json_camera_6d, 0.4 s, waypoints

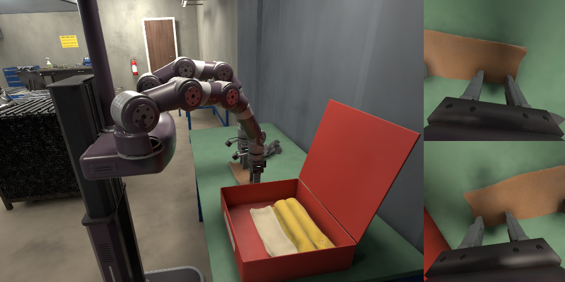R 195 187 1093, 3 92 40, -12 -39 91, 49. L 168 121 1248, 3 92 40, -12 -39 91, 48. Base. Camera 631, -4 -92 -40
{"right": {"position": [0.195, 0.187, 1.093], "rotation": [-0.992, 0.076, -0.096, -0.119, -0.391, 0.913], "gripper": 0.049}, "left": {"position": [0.168, 0.121, 1.248], "rotation": [-0.992, 0.077, -0.100, -0.123, -0.392, 0.912], "gripper": 0.048}, "base": [0.000, 0.000, 0.000]}

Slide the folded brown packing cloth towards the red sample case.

{"right": {"position": [0.192, 0.170, 1.084], "rotation": [-0.992, 0.077, -0.096, -0.119, -0.392, 0.912], "gripper": 0.049}, "left": {"position": [0.166, 0.104, 1.241], "rotation": [-0.992, 0.079, -0.099, -0.122, -0.392, 0.912], "gripper": 0.048}, "base": [0.000, 0.000, 0.000]}
